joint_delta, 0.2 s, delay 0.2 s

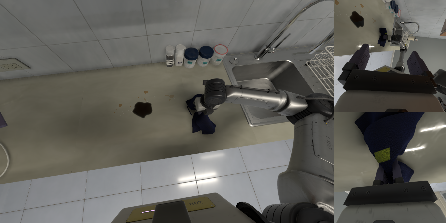R joints 69 52 -81 127 75 -92 74, 401 -207 910, 0 0 -100, 0 -100 0, 13. L joints 65 92 -21 136 127 -58 70, 323 277 1276, 49 -71 -50, 2 -57 82, 94. Torso joints 309. Base. Camera 216 -8 1433, 36 -5 -93, -14 -99 0

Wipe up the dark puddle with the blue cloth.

R513337501395496468601495 L499502499501502503498500 B500500500
